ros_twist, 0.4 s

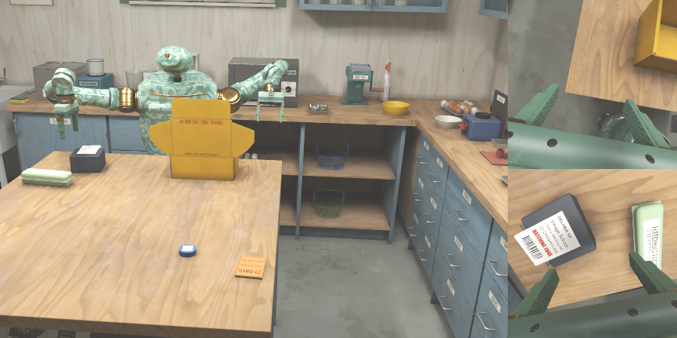R 493 -419 176, 0 0 -100, 97 -23 0, 98. L 362 406 185, 46 -9 -89, -20 -98 0, 90. Base. Camera 2524 119 764, -93 10 -35, 9 100 2

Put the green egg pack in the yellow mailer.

right_twist: {linear: {x: 0.084, y: -0.074, z: -0.038}, angular: {x: 0.00, y: 0.00, z: -0.02}}
right_gripper: {position: 0.098}
left_twist: {linear: {x: -0.001, y: -0.002, z: 0.001}, angular: {x: 0.00, y: 0.00, z: 0.00}}
left_gripper: {position: 0.090}
cmd_vel: {linear: {x: 0.000, y: 0.000}, angular: {z: 0.000}}
